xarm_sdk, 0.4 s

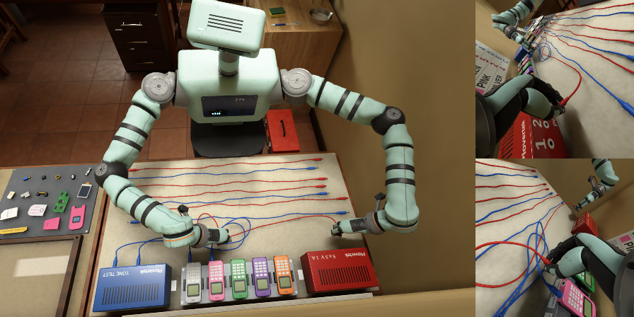R 535 -58 69, -1 0 -100, 2 100 0, 5, tips 13 30 104, 19 48 106, 6 48 105. L 536 337 68, 0 0 -100, -2 100 0, 5, tips 13 -30 104, 19 -48 106, 6 -48 105. Base. Camera 725 -45 892, -51 7 -86, 8 100 4
right.set_servo_cartesian([534.7, -57.8, 68.5, 179.8, -0.3, 179.0])
right.set_gripper_position(57)
right.move_thumb(12.9, 29.9, 104.2)
right.move_index(19.4, 47.7, 105.7)
right.move_middle(5.8, 48.1, 105.0)
left.set_servo_cartesian([536.4, 336.6, 68.1, -179.8, -0.1, -179.1])
left.set_gripper_position(55)
left.move_thumb(12.6, -30.1, 104.0)
left.move_index(19.3, -48.1, 105.6)
left.move_middle(5.8, -47.7, 105.1)
base.move(0.0, 0.0, 0.0)

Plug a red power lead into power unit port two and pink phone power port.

right.set_servo_cartesian([561.1, -54.6, 54.2, 179.7, 0.2, 179.7])
right.set_gripper_position(0)
right.move_thumb(14.8, 44.9, 98.7)
right.move_index(18.0, 39.8, 102.6)
right.move_middle(4.7, 41.7, 102.4)
left.set_servo_cartesian([562.7, 336.6, 53.8, -180.0, -0.1, -179.8])
left.set_gripper_position(0)
left.move_thumb(13.3, -45.1, 98.2)
left.move_index(17.9, -39.8, 102.6)
left.move_middle(4.7, -40.2, 101.5)
base.move(0.2, 0.0, 0.0)
